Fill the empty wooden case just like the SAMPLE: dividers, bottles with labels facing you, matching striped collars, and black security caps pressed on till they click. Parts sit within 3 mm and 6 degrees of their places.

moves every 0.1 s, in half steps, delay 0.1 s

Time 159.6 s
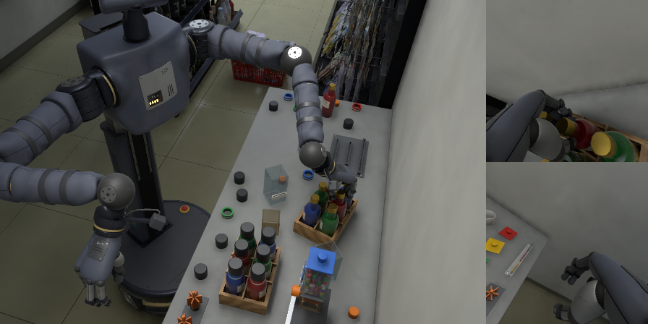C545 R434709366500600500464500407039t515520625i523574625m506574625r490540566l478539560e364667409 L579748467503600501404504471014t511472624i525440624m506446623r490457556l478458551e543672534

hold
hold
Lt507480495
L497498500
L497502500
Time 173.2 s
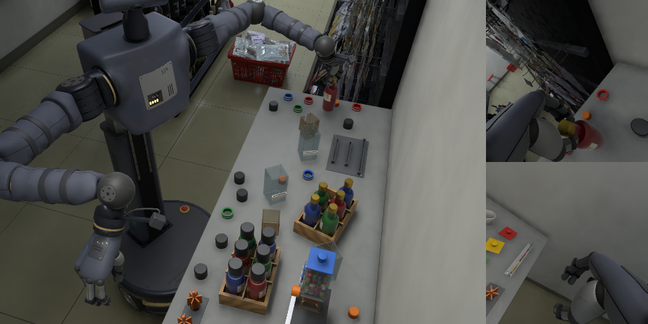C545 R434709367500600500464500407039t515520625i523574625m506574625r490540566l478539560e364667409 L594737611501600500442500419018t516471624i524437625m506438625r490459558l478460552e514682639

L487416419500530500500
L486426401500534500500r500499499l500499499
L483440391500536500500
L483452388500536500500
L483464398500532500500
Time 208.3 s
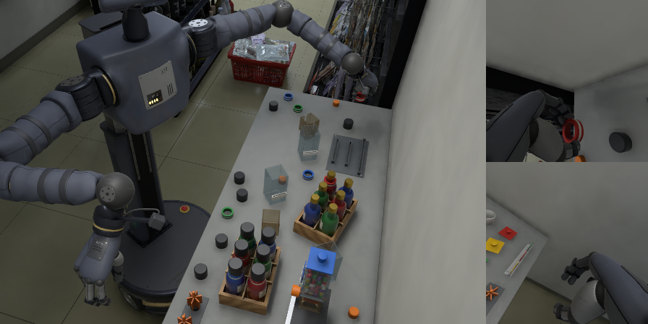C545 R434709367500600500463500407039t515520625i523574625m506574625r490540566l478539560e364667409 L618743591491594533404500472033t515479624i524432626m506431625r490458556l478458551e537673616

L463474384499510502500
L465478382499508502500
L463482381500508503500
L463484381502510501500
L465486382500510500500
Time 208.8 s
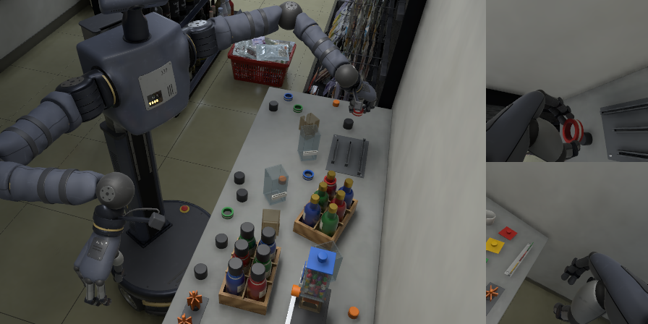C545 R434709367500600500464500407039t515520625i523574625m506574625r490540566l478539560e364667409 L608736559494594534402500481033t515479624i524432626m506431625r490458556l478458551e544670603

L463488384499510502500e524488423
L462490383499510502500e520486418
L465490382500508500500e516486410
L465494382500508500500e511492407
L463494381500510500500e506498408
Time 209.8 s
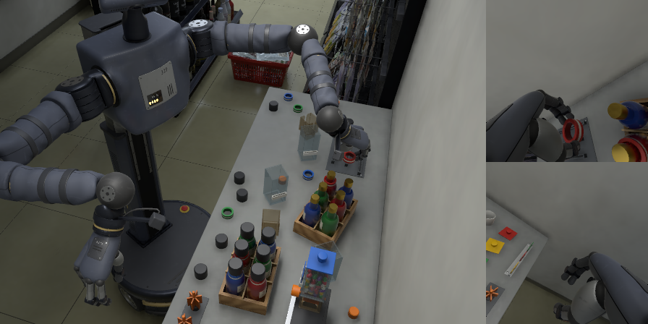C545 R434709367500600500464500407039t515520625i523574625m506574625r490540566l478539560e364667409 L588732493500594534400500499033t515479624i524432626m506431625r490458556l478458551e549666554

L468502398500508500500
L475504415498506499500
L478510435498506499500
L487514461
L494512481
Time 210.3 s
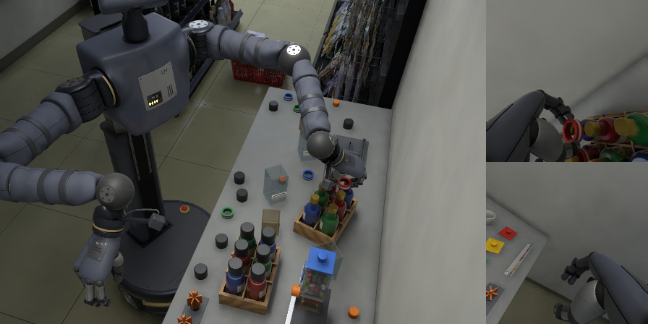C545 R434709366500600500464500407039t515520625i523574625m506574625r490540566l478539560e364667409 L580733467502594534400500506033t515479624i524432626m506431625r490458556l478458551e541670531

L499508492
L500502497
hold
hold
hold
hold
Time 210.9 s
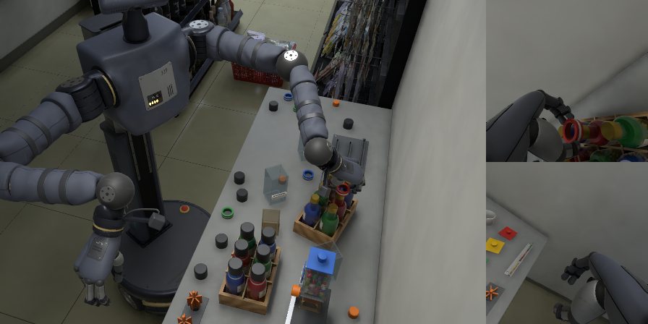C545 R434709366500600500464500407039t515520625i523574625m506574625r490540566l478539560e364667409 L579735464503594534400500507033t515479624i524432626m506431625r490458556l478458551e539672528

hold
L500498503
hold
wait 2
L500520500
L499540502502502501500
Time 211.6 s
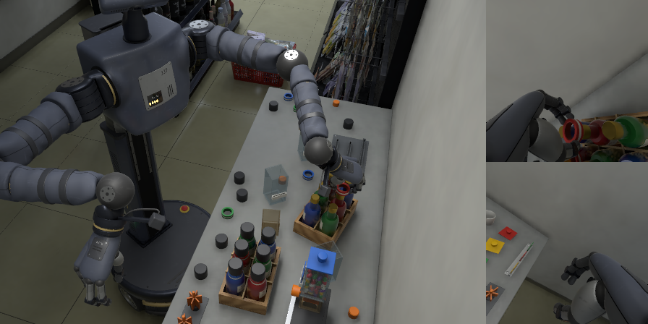C545 R434709366500600500464500407039t515520625i523574625m506574625r490540566l478539560e364667409 L579735465503594534400500507033t515479624i524432626m506431625r490458556l478458551e540672528

L499552502
L500552500
L500538500e495516496
L502522501t502486497i498508498m500506498r500499500e497506498
L500512500t501495499i499503499m500502499
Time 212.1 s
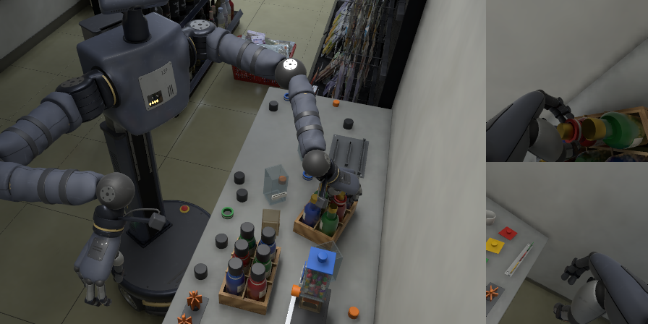C545 R434709366500600500464500407039t515520625i523574625m506574625r490540566l478539560e364667409 L579747465502594535400500508033t515479624i524432626m506431625r490458556l478458551e539678527

Lt500501500i500499500m500499500r500501500
Lt500502500i501498500m500498500r500501500
L500500500t500503500i500497500m500497500
Lt500504500i500496500m500496500
Lt500506500i500491500m500492500r500500503l500502504
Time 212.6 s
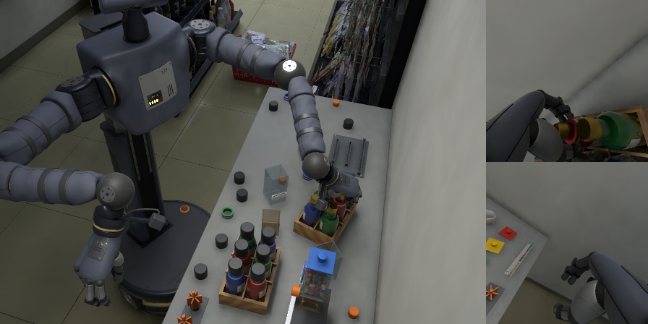C545 R434709366500600500464500407039t515520625i523574625m506574625r490540566l478539560e364667409 L579749465502594535400500508038t515482624i524429626m506429625r490459556l478458551e538679526

Lt500503500r500501503l500501503
Lr500501507l501502506
L500496500l501501504
L499480502l500500503
L499460504500506500500t500501500i499499500m500499500r500500502l500500502
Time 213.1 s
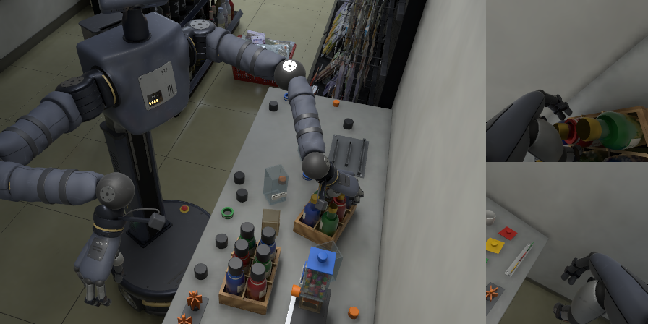C545 R434709366500600500464500407039t515520625i523574625m506574625r490540566l478539560e364667409 L579748465502594535400500508050t515486624i524421626m506421625r490460563l479461557e538679526

L495438516503526500500r500500502
L490426530506550499500r500500502e538438580
L484434543507572500500l501500501e540436604
L481452550509584501500e536452620
L481472553510588503500e527468626
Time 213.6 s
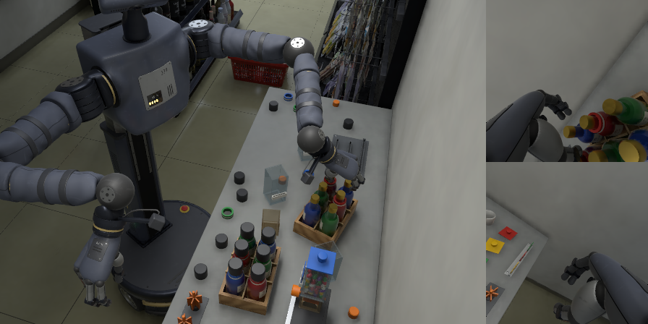C545 R434709366500600500464500407039t515520625i523574625m506574625r490540566l478539560e364667409 L577733470516592535409500542052t515487624i523420626m507420625r490460566l479461559e546666543

L482484551512588504500
L482494551512588507500
L484500553511588508500
L486504549511582508500e495500595
L490506545510576510500e492500569
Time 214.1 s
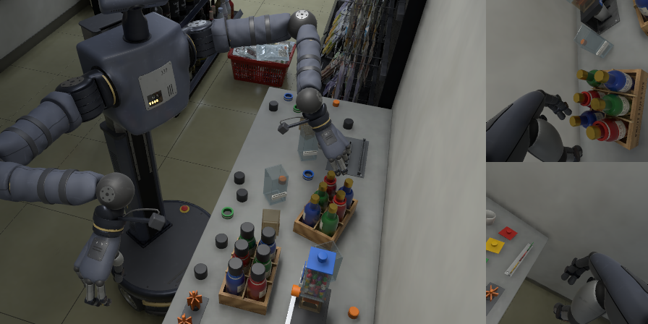C545 R434709366500600500464500407039t515520625i523574625m506574625r490540566l478539560e364667409 L573728484537590522471489595052t515487624i523420626m507420625r490460566l479461559e550662575

L490510540510570510500
L492512539510564510500
L492514539510564510500
L493516540512568511500
L493522544513572512500
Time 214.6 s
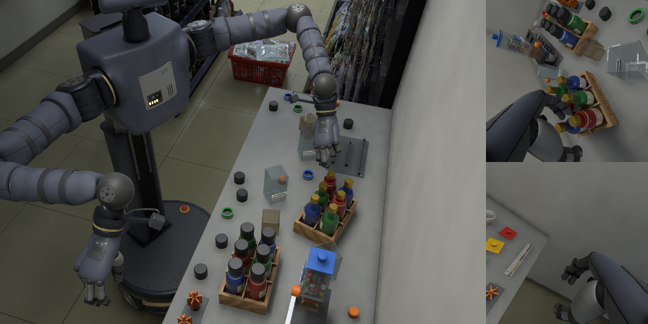C545 R434709366500600500464500407039t515520625i523574625m506574625r490540566l478539560e364667409 L570731495538592505536480591052t515487624i523420626m507420625r490460566l479461559e548665590

L491528546514578515500
L490534547514584518500e507518478
L490542547516586519500e511518458
L491554550517586520500e512524447
L490566547519586521500e511528434
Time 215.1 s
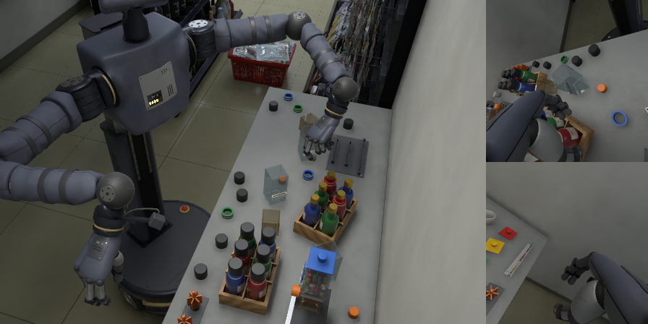C545 R434709367500600500464500407039t515520625i523574625m506574625r490540566l478539560e364667409 L567739508523597493591481538052t515487624i523420626m507420625r490460566l479461559e549671587

L493580544519580521500
L493592537517568517500
L494586525512546511500
L497570515507526508500
L499548509503512502500
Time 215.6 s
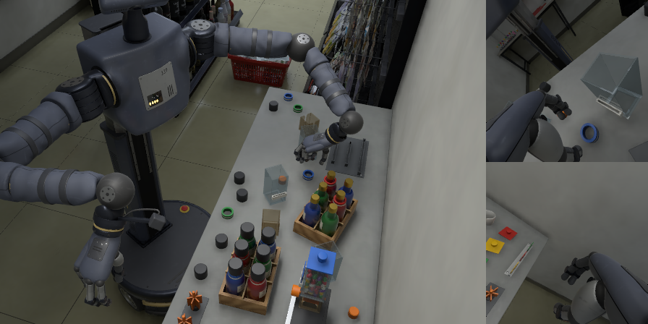C545 R434709366500600500464500407039t515520625i523574625m506574625r490540566l478539560e364667409 L564761518502600498596498472052t515487624i523420626m507420625r490460566l479461559e551682570

L499530504
L500514500500502500500
hold
hold
hold
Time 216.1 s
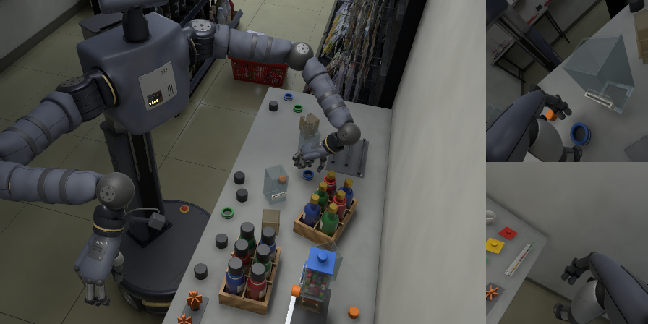C545 R434709366500600500464500407039t515520625i523574625m506574625r490540566l478539560e364667409 L564769519500600500594500466052t515487624i523420626m507420625r490460566l479461559e550687567

L502512501e499500494
L502526501e499506484
L501534498e496516485
L501534498t500496500i500504500m500505500
L499526502t500495500i500505500
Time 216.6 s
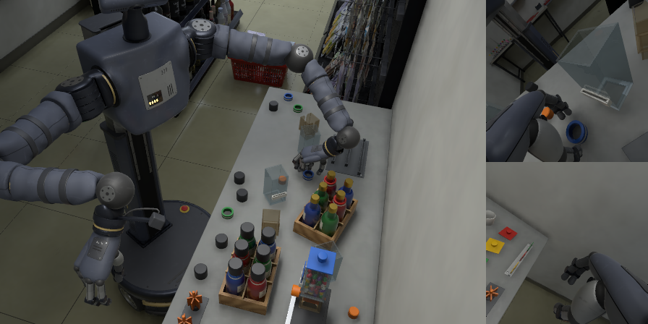C545 R434709366500600500464500407039t515520625i523574625m506574625r490540566l478539560e364667409 L564773519500600500594500467052t515487624i523420626m507420625r490460566l479461559e550688564

L500516500t500495500i500505500m500505500
Lt500496500i500506500m500505500
Lt500496500i500506500m500505500
L500500500t500496500i500506500m500505500
Lt500496500i500506500m500505500
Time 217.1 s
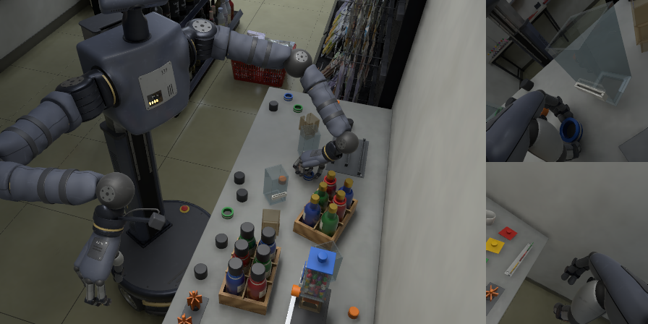C545 R434709366500600500464500407039t515520625i523574625m506574625r490540566l478539560e364667409 L564777519500600500594500467037t515481624i523428626m506428625r490460566l479461559e549691563

Lt500501500i500501500m500506500
Lt500494499i500504499m500502499
Lt501486497i500506498m500504498r500500497l500500498
Lt502479496i499508498m499506497
L500496500t502481496r500500497l501500497
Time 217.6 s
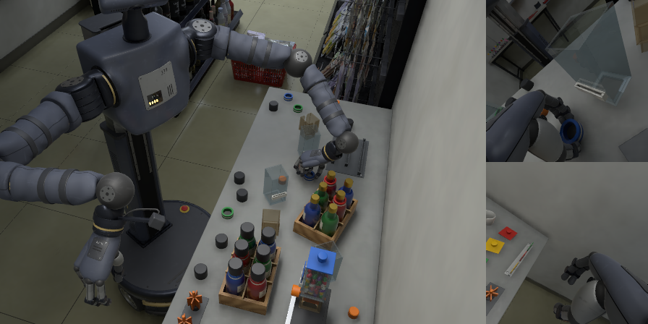C545 R434709366500600500464500407039t515520625i523574625m506574625r490540566l478539560e364667409 L564777519500600500594500467034t515480624i524431626m507431625r490460565l479461559e549691563

L498478499500498500500i499510498m500508497r500500497
L500456497500496500500l501499498
L498422486500486500500r500500497l500500498
L497394473500470500500e509444521
L494386454500450500500r500499497l500500498
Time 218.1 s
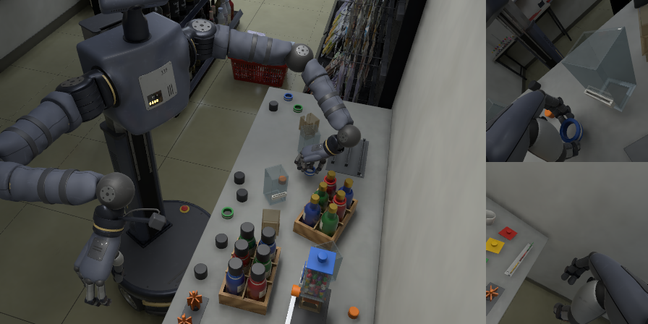C545 R434709366500600500464500407039t515520625i523574625m506574625r490540566l478539560e364667409 L564768518500600500596500472032t515479624i524431626m507431625r490460561l479460555e550686567

L492390437500434500500
L491406424500420500500r500499498l500499498
Re500502500 L493422418500412500500e501468518
L493442415499408502500t502482496i498510497r500499498l500499498e499470519
L491458414499406502500e499474514
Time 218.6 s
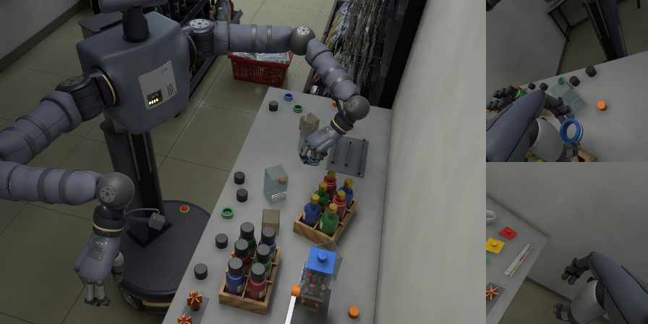C545 R434709366500600500464500407039t515520625i523574625m506574625r490540566l478539560e364667409 L562740500501600501593499536032t515479624i525431626m507431625r490459558l479460552e551674572

L491472414500406500500e499474509
L491482414498408499500r499499499l500499499e497464500
L492494420498414499500e496458485
L492500427498422499500e495452466
L494504434498430499500e490442453
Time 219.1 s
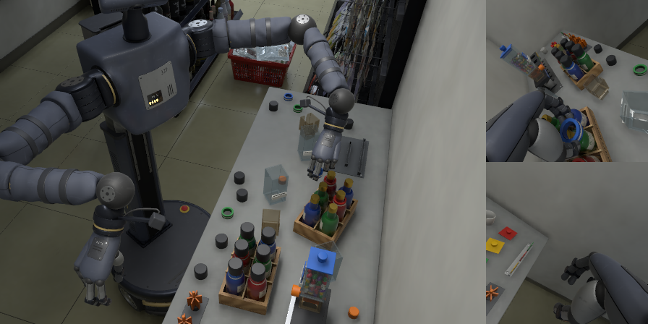C545 R434709367500600500464500407039t515520625i523574625m506574625r490540566l478539560e364667409 L560732477500600501533499594032t515479624i524431625m507431625r490458556l478458551e550665572

L495506442498438499500
L494510454500450497500e482446440
L496512465500460497500e485466447
L498512476498472499500e490484463
L501510486498484499500e495496476
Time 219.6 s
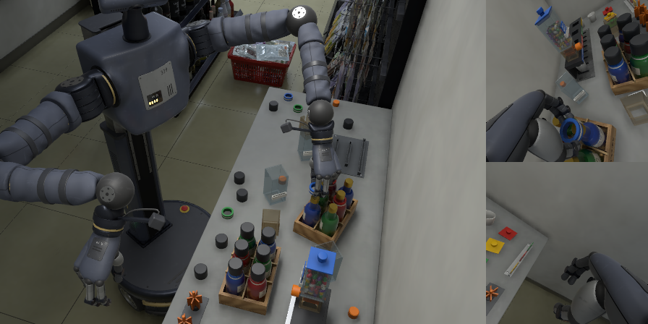C545 R434709366500600500464500407039t515520625i523574625m506574625r490540566l478539560e364667409 L558734462500600501480499598032t515479624i524431625m507431625r490457556l478458550e547651558

L500506493500492500500
hold
hold
hold
L499518504e506518505
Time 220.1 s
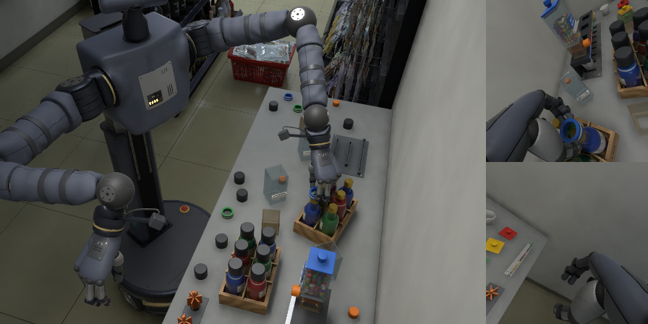C545 R434709366500600500464500407039t515520625i523574625m506574625r490540566l478539560e364667409 L558735460500600500473500596032t515479624i524431625m507431625r490457556l478458550e546651554

L501538506e511536508
L501550506499500502500e512546504
L502550501e510548503
L500538500e507540500
L499524502t501486497i499508498m500506498e504526501
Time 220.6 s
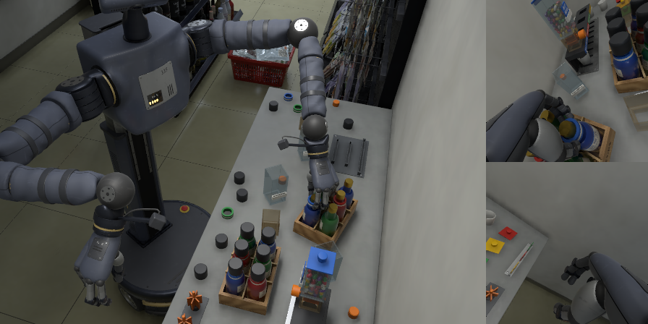C545 R434709366500600500464500407039t515520625i523574625m506574625r490540566l478539560e364667409 L558746461500600500473500596032t515479624i524431625m507431625r490457556l478458550e548660555

L499512502t500495499i500503499m500502499e503518502
L500504500t500501500i500499500m500499500e504518505
Lt500502500i500498500m500498500
L500500500t500503500i500497500m500497500
Lt500504500i500496500m500496500
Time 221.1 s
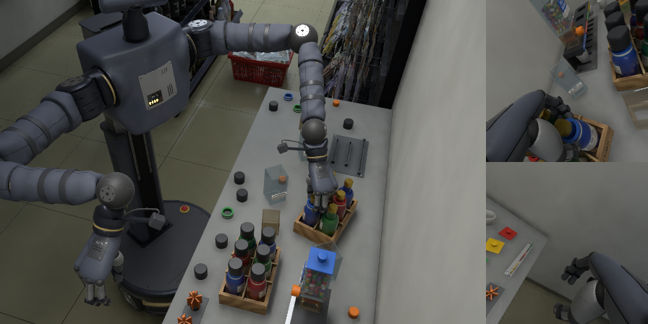C545 R434709366500600500464500407039t515520625i523574625m506574625r490540566l478539560e364667409 L558749461500600500473500596037t515481624i524429625m507429625r490457556l478458550e549665556

Lt500506500i500492500m500492500r500500503l501502504
Lt500503500r500501503l500501503
Lr500502507l501502505
L500496500r500501503l500501503
L500482500r500500502
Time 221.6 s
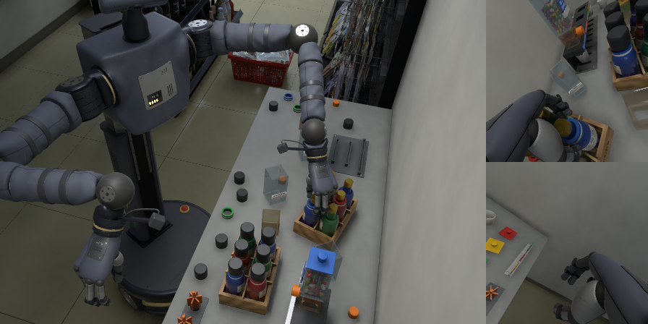C545 R434709366500600500464500407039t515520625i523574625m506574625r490540566l478539560e364667409 L558749461500600500473500596050t515486624i524421625m507421625r490459561l478460555e549665556

L499462504500496500500t500501500i499499500m500499500r500500502l500500502
L501436523500482500500
L501422546500462500500r500500502l501500502
L500432574500440500500r500500502l501500502e499472569
L501454600500422500500r500500502
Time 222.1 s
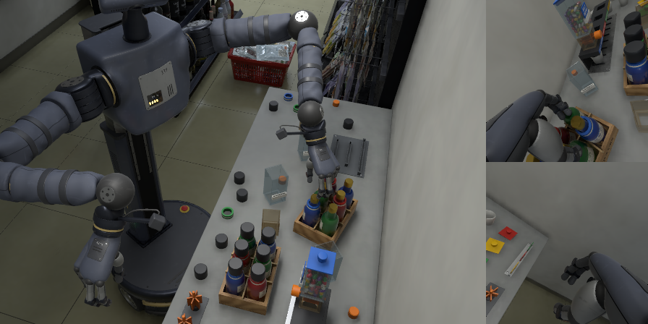C545 R434709366500600500464500407039t515520625i523574625m506574625r490540566l478539560e364667409 L558734468500600500453500589051t515487624i523420625m507420625r490459564l478461558e549658563

L505476615500414500500
L506492621502412501500r500501501
L505502622502414501500e494498552
L503504624503418500500e492498549
L504506627503422500500e491508553
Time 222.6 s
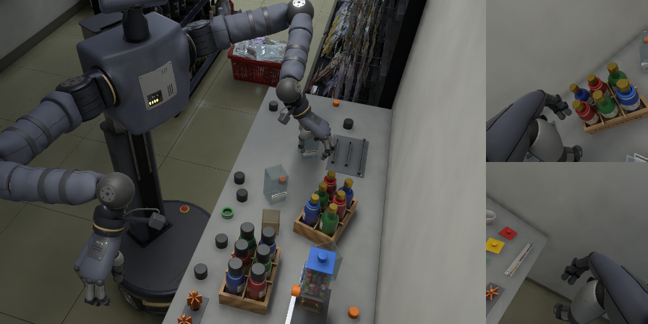C545 R434709366500600500464500407039t515520625i523574625m506574625r490540566l478539560e364667409 L559729500500600498404501528051t515487624i523420625m507420625r490460566l479461559e548657583

L504510630503426502500e488512561
L504512630503432502500
L503514628502436501500
L504514627502442501500
L504518627503448502500
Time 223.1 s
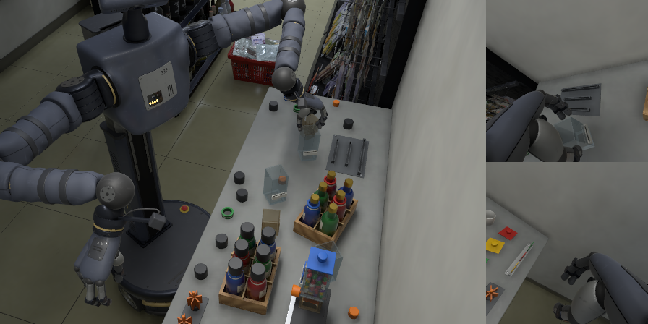C545 R434709366500600500464500407039t515520625i523574625m506574625r490540566l478539560e364667409 L561732534501600498407500463051t515487624i523420625m507420625r490460566l479461559e544661601

L502522626503452502500
L501522620503458502500
L502520603502468501500
L502520586502476501500
L503522587502478501500
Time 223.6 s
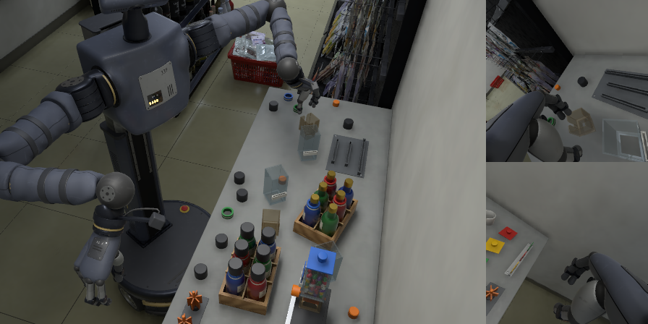C545 R434709367500600500464500407039t515520625i523574625m506574625r490540566l478539560e364667409 L562737566500600499427500431051t515487624i523420625m507420625r490460566l479461559e530673625

L505524595503480500500e434530560
L504532607501482498500e424520556
L502540616500482500500e417510556
L502546616500486500500e416514547
L504552610501490498500
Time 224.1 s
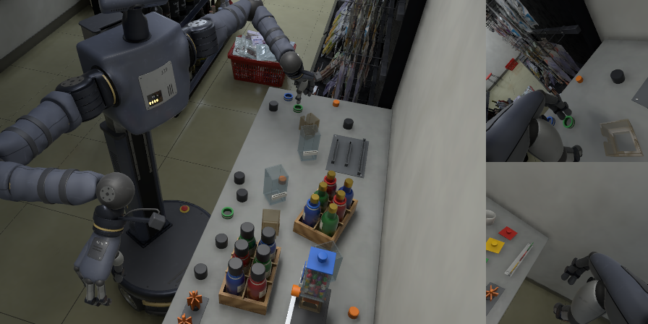C545 R434709367500600500464500407039t515520625i523574625m506574625r490540566l478539560e364667409 L563746594500600500441500419051t515487624i523420625m507420625r490460566l479461559e511680641

L504562600
L503568584
L502566558
L501560536
L501544516
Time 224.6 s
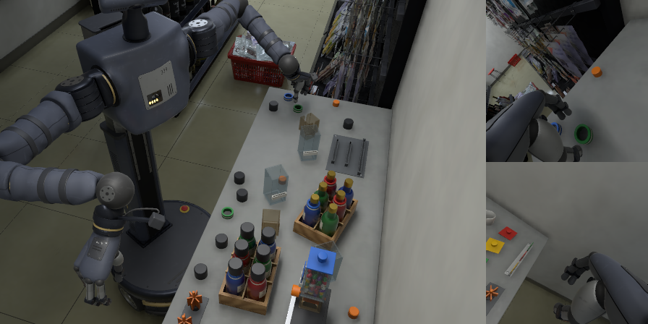C545 R434709367500600500464500407039t515520625i523574625m506574625r490540566l478539560e364667409 L564763617500600500444500417051t515487624i523420625m507420625r490460566l479461559e497681648

L501526506
L499512502
hold
hold
hold
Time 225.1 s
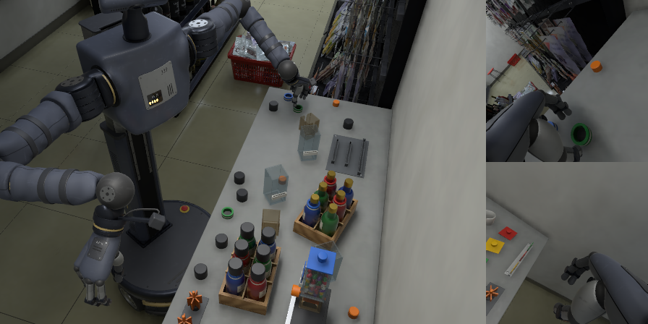C545 R434709367500600500464500407039t515520625i523574625m506574625r490540566l478539560e364667409 L563768618501600500444500417051t515487624i523420625m507420625r490460566l479461559e499681647

hold
hold
L501500498
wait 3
L498512499e518490493
L498526499e532484486
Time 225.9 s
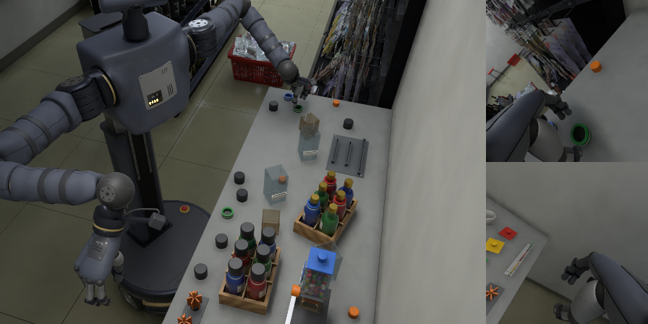C545 R434709366500600500464500407039t515520625i523574625m506574625r490540566l478539560e364667409 L564768618501600500444500417051t515487624i523420625m507420625r490460566l479461559e499681647

L498534499e540482482
L498534499t500496500i500504500m499504500e539484481
L498526499t500495500i500505500m499505500e532490484
L500516500t500495500i500505500m500505500
L500508500t500496500i500505500m500505500
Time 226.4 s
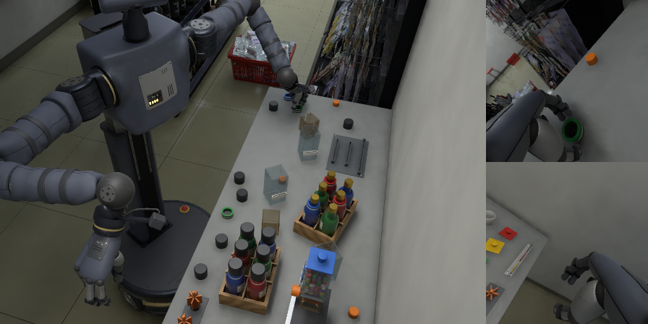C545 R434709366500600500464500407039t515520625i523574625m506574625r490540566l478539560e364667409 L563776617501600500444500417046t515484624i523423625m506423625r490460566l479461559e508676643

Lt500496500i500505500m500505500
Lt500496500i500505500m500505500
Lt500496500i500505500m500505500
Lt500499500i500501500m500501500
Lt500492499i500503499m500502499r500500499
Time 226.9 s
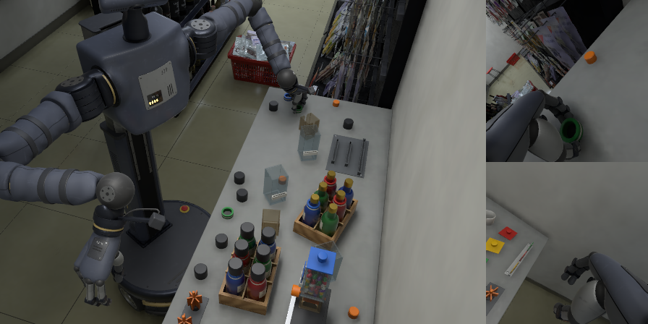C545 R434709367500600500464500407039t515520625i523574625m506574625r490540566l478539560e364667409 L563777617501600500444500417035t515480625i523430626m506430625r490460566l479461559e509676642

Lt501485497i500505499m500505498r500500497l500500497
Lt501482496i499508498m500508497
L500496500r500500497l501500497
L500482500t501483496i499510498m500510497r500500497l501499498
Re500502500 L500462500l501499498e483484510
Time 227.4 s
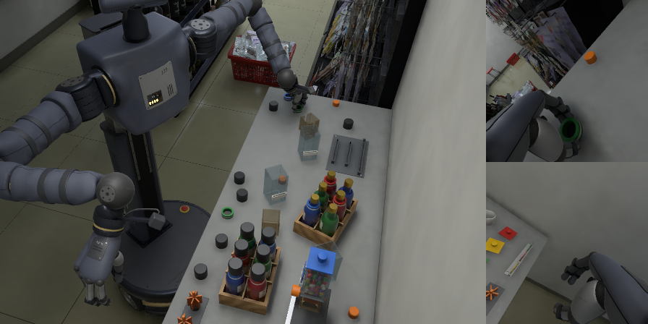C545 R434709366500600500464500407039t515520625i523574625m506574625r490540566l478539560e364667409 L563777617501600500444500417033t515478624i524430625m506430625r490460563l479461556e509676642

L498436499r500500497l500500498
L502416494t502482496l500500498
L513412475500504500500r500499497l500500498
L525418449500508500500
L538430424500512500500r500499498l500499498
